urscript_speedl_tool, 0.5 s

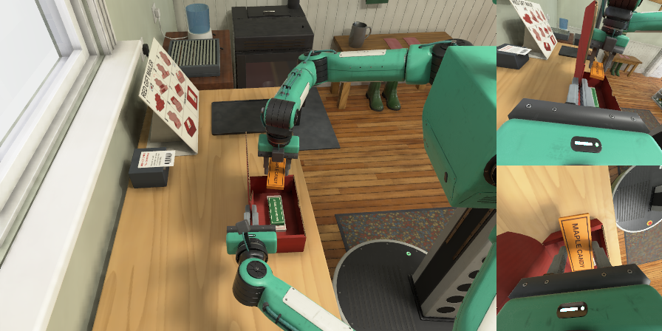R 78 716 701, 0 100 1, 100 0 -10, 49. L 1 671 516, -1 17 99, 100 -2 1, 5. Base. Camera 836, -1 70 71, 100 1 0

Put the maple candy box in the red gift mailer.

speedl(in_tool([-0.141, 0.014, 0.086, 0.00, 0.00, -0.28]), a=5) # right
rq_move(163) # right
speedl(in_tool([0.000, 0.000, -0.001, 0.00, 0.00, 0.00]), a=5) # left
rq_move(255) # left
set_base([0.000, 0.000, 0.000])
